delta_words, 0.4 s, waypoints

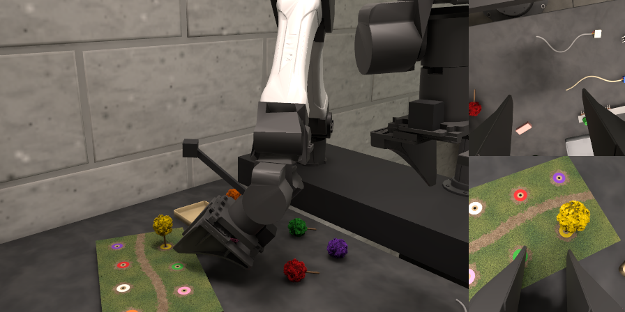R -80 345 634, -64 76 11, 19 2 98, 44. L 271 203 503, 6 100 -4, 58 -7 -81, 75. Camera 390, 0 31 95, 100 1 0

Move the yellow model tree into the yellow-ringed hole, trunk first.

R right 24 up 31 near 23 tipnear 4 ccw 4 tipleft 1 L right 0
